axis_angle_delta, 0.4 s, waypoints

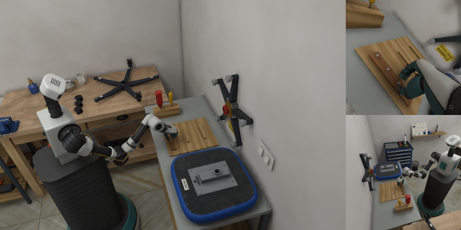R 591 -227 51, 0 1 -100, 100 0 0, 20, tips 15 29 124, 24 64 126, 6 64 125, -10 40 66, -22 39 59. Base. Camera -69 -1362 1337, 40 66 -64, 82 -57 -7

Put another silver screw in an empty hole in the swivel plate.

position: -0.2 -0.1 -1.6; gripper: 2.0; thumb: 0.0 0.0 0.0; index: 0.0 0.0 0.0; middle: 0.0 0.0 0.0; ring: 0.0 0.0 0.0; little: 0.0 0.0 -0.1
base: 0.0 0.0 0.0
